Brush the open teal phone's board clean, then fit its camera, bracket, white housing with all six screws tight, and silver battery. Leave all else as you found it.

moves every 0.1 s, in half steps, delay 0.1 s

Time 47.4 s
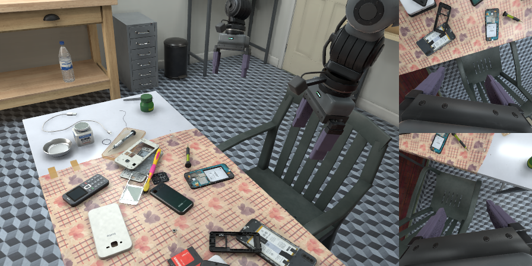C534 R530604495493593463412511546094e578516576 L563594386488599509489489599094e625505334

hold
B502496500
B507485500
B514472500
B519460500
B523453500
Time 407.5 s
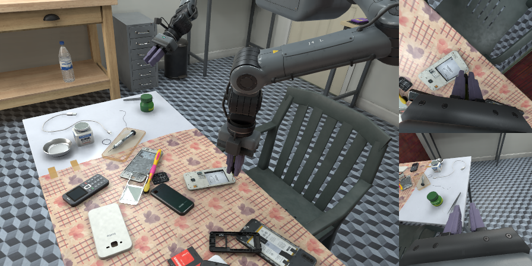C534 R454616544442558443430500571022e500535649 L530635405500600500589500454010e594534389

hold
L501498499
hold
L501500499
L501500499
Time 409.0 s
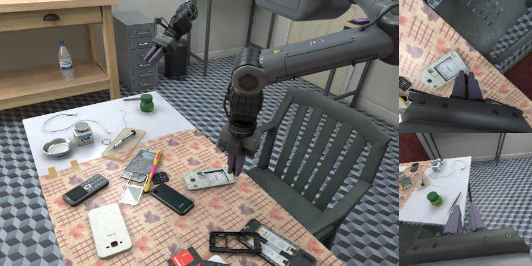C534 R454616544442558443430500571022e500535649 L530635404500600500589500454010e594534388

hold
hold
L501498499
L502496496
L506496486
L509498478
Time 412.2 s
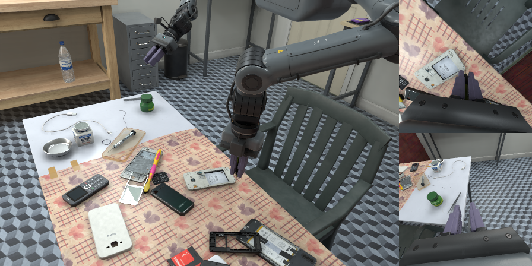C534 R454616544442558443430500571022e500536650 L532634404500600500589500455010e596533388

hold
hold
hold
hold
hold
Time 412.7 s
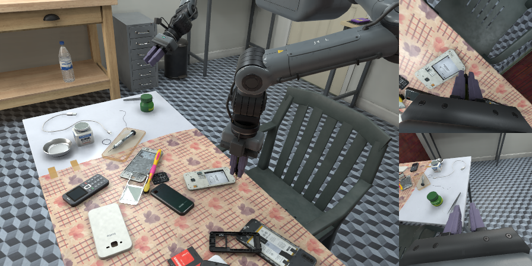C534 R454616544442558443430500571022e500536650 L532634404500600500589500455010e596533388

hold
hold
hold
L497502500
hold
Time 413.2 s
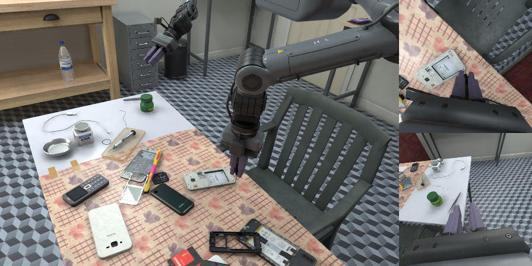C534 R454616544442558443430500571022e500536650 L531635403500600500589500455010e596533388

L499502501
L497502503
L496500504
L496500504
L494500503
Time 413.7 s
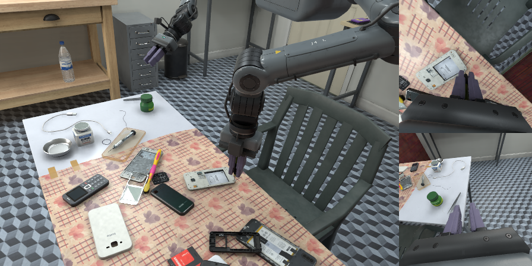C534 R454616544442558443430500571022e500536650 L530635404500600500589500455010e595534388

L496500501
L497500503
L497500503
hold
hold
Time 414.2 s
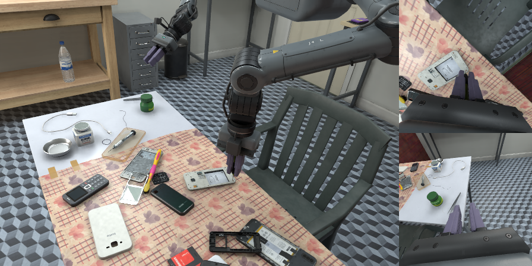C534 R454616544442558443430500571022e500536650 L530635405500600500589500455010e594534388

hold
hold
hold
hold
L501500501
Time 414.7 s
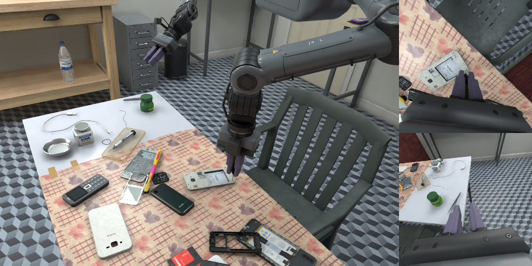C534 R454616544442558443430500571022e500536650 L530635405500600500589500455010e594534388

hold
L501500501
hold
hold
hold
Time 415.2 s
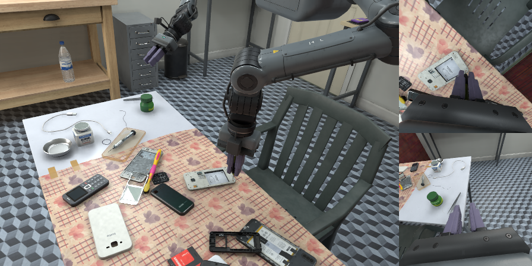C534 R454616544442558443430500571022e500536650 L530635405500600500589500455010e594534388

L500498500
hold
hold
hold
hold
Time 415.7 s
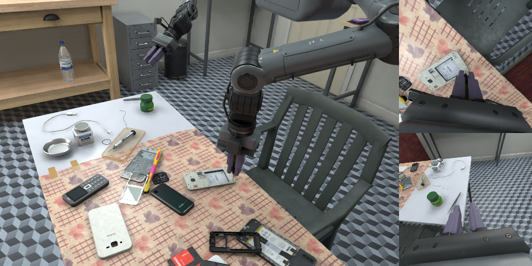C534 R454616544442558443430500571022e500536650 L530635405500600500589500455010e594534388

L501500499
hold
hold
hold
hold
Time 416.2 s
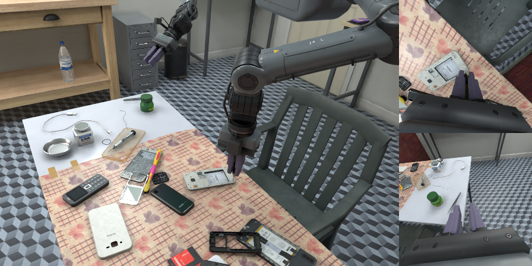C534 R454616544442558443430500571022e500536650 L530635405500600500589500455010e594534388

hold
hold
hold
hold
L499500499
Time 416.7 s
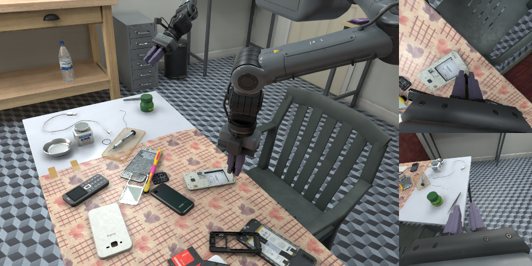C534 R454616544442558443430500571022e500536650 L530635405500600500589500455010e594534388

L500500497
hold
hold
hold
hold
